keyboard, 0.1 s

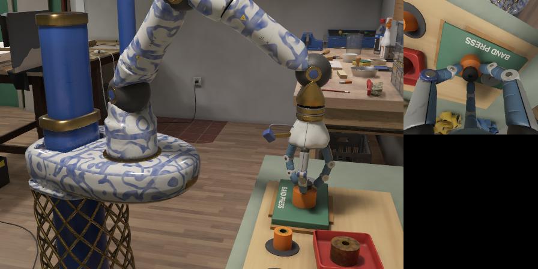R 233 411 927, 1 100 0, 38 -1 92, 38, tips 0 -27 147, 23 13 147, -24 14 147. Base. Camera 502, 0 31 95, 100 0 0

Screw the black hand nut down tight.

> q12 x1 thumb 0 1 0 index -1 -1 0 middle 2 -1 0
